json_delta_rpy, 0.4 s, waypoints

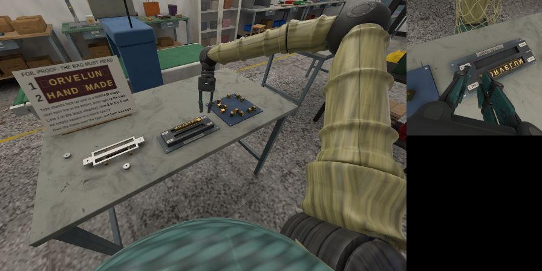R 704 -260 92, -43 23 -87, 45 89 2, 25. Base. Camera 126 -30 541, 65 -25 -72, -36 -93 0

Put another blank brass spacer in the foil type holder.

{"arm": {"position": {"x": 27.4, "y": -116.4, "z": -13.9}, "rotation": {"roll": -0.7, "pitch": 1.0, "yaw": 34.6}}, "base": {"forward": 0.1, "left": 0.0, "turn_left": 0.0}}
